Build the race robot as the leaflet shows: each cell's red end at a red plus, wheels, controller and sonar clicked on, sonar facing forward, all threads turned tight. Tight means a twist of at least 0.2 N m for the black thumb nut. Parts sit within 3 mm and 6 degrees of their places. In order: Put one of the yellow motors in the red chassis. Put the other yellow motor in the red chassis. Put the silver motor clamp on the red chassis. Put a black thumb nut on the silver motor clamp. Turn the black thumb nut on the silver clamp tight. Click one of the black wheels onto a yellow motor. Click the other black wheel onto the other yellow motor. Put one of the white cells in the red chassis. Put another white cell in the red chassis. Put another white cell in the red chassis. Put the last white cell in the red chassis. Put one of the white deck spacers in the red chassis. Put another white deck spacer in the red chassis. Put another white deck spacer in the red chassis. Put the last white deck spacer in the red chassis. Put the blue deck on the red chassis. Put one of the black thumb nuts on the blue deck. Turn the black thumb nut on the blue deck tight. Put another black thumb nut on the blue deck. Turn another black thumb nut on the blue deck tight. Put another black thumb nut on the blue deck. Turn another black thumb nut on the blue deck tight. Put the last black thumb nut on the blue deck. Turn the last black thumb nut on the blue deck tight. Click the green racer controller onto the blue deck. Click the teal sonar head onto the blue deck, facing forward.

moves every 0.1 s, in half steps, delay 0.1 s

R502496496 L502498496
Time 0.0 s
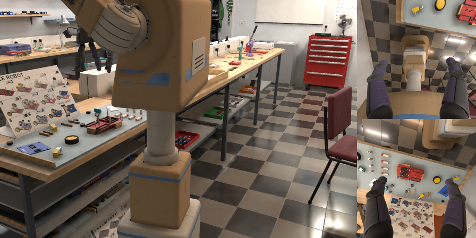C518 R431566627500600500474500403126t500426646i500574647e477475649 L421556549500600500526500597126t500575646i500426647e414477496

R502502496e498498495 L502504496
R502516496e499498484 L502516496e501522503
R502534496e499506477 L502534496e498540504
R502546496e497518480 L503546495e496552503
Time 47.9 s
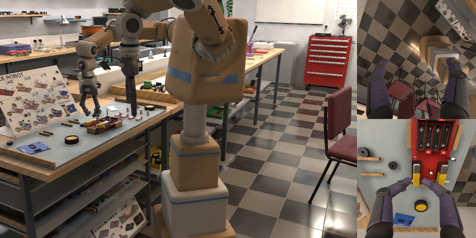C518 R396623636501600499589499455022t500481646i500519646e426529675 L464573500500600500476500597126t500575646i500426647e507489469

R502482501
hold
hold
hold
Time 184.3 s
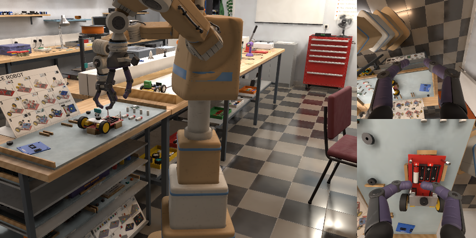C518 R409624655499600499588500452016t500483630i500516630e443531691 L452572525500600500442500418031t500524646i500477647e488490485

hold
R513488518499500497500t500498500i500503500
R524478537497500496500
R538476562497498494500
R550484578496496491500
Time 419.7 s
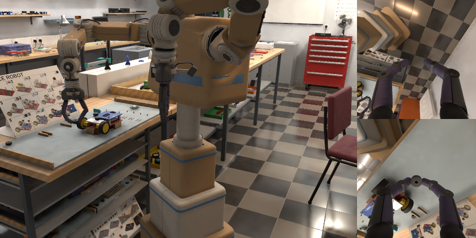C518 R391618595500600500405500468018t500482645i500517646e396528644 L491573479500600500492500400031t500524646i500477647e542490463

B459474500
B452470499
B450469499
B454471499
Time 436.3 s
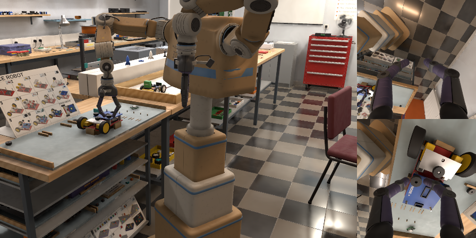C518 R418625637500600500401500516030t500476646i500523647e411524680 L506572512500600500491500400031t500524646i500477647e557490496

Rt500504500i500495500
hold
Rt500504500i500495500
Rt500504500i500495500
Rt500499500i500498500
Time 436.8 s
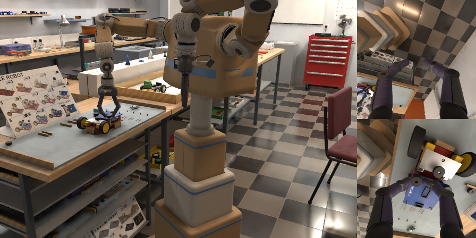C518 R418625637500600500401500516022t500480646i500519647e411524681 L506572512500600500491500400031t500524646i500477647e557490496

Rt500504498i500492497
Rt500509497i500485494
Rt500513495i500480491
R502498501500522500500i500482492
R502496501500566500500t500513495i500481492
R502496501500600500500
R502496501500612500500
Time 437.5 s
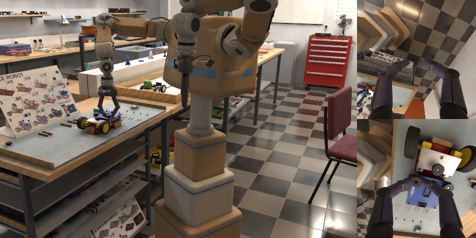C518 R418625637500600500406500535018t500482645i500516646e411525681 L506572512500600500491500400031t500524646i500477647e557490496

R502496501500614500500e500504500
R502496501499612502500
R502496501499614502500
R502498501500614500500
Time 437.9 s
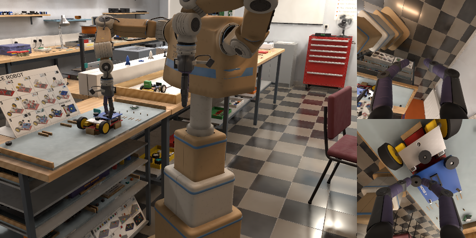C518 R418625637500600500459500591018t500482645i500516646e411526682 L506572512500600500491500400031t500524646i500477647e557490496

R502496501500612500500
R502496501500612500500
R502496501500612500500e498506499
R502496501500612500500
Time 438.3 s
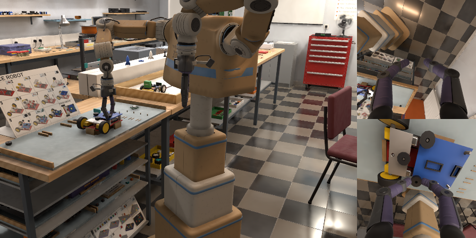C518 R418625637500600500537500593018t500482645i500517646e411529683 L506572512500600500491500400031t500524646i500477647e557490496

R502496501500614500500
R502498501500612500500
R502496501500614500500
R502496501502614501500e499502497
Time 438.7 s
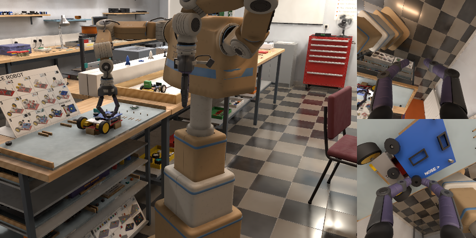C518 R418625637500600500592500539018t500482645i500517646e411531684 L506572512500600500491500400031t500524646i500477647e557490496

R502496501500616500500
R502496501500616500500
R501496503500614500500
R502496501500612500500e500504496
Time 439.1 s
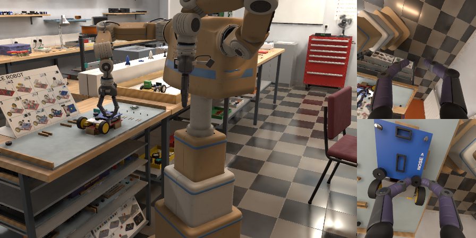C518 R418625637500600500592500460018t500482645i500517646e411532685 L506572512500600500491500400031t500524646i500477647e557491497

R504496502500614500500e499492493
R502496501500614500500
R502496501500614500500e499498497
R504496502500614500500
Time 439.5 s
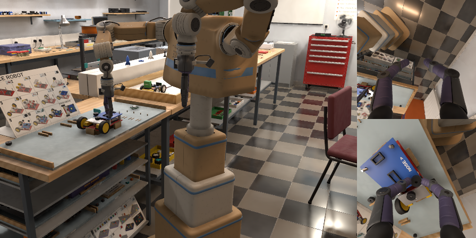C518 R417625637500600500536500407018t500482645i500517646e411532684 L506572512500600500491500400031t500524646i500477647e556490496

R504496502500614500500
R502496501500612500500e499496493
R502496501500614500500
R502496501500614500500e499492497
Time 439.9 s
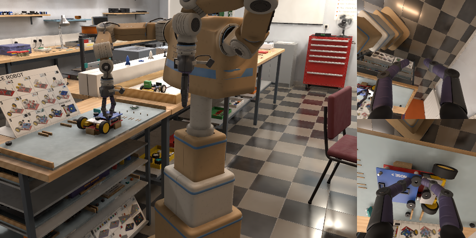C518 R418626637500600500458500409018t500482645i500517646e411533685 L506572512500600500491500400031t500524646i500477647e557490496

R504496502500590500500
R502494501499548502500
R502496501
hold
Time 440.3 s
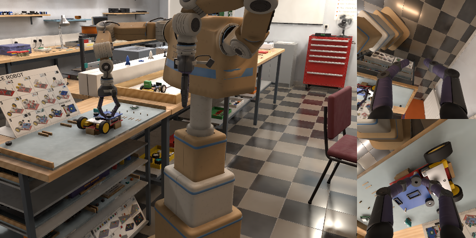C518 R418625637500600500414500449018t500482645i500517646e411532685 L506572512500600500491500400031t500524646i500477647e557490496

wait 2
Rt500506498i500491497
Rt500501500i500499500
Rt500498500i500502500
Rt500496500i500504500
hold
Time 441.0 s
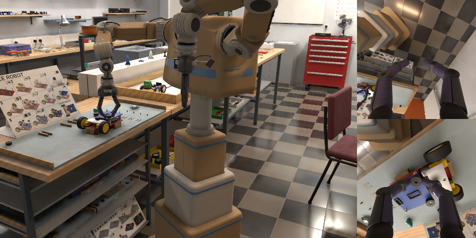C518 R418625637500600500414500450021t500480646i500518647e411532685 L506572512500600500491500400031t500524646i500477647e557490496

hold
Ri500503500
hold
R502496501t500499500
R502494501
R504492502500476500500
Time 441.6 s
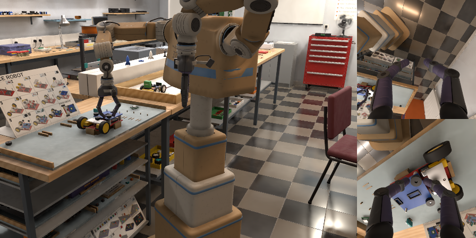C518 R418625637500600500414500450029t500477646i500523647e411532685 L506572512500600500491500400031t500524646i500477647e557490496

R504494502500434500500
R502496501500402500500
R500498500500388500500
R502498501500388500500e498488490
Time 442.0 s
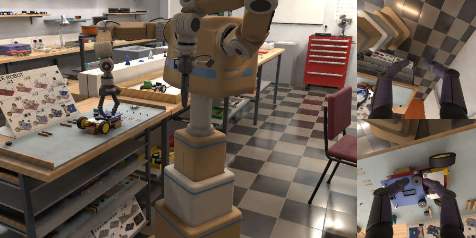C518 R418625637500600500440500420030t500476646i500523647e411532685 L506572512500600500491500400031t500524646i500477647e557490496

R502496501500386500500
R502496501500388500500
R502498501502386501500
R502498501500388500500
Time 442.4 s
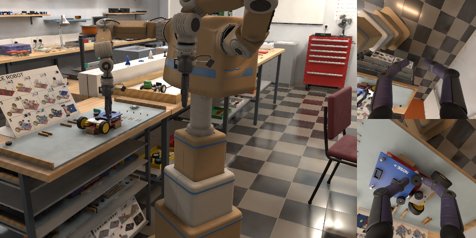C518 R418625637500600500515500401030t500476646i500523647e411530684 L506572512500600500491500400031t500524646i500477647e557490496

R502498501500384500500e497488494
R502498501500386500500
R504496502500386500500
R504496502500388500500
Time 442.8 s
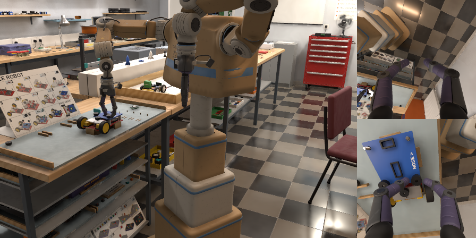C518 R418625637500600500581500442030t500476646i500523647e411528683 L506572512500600500491500400031t500524646i500477647e557490496

R502498501500390500500e498488495
R502498501500388500500
R502498501500384500500
R502496501500384500500
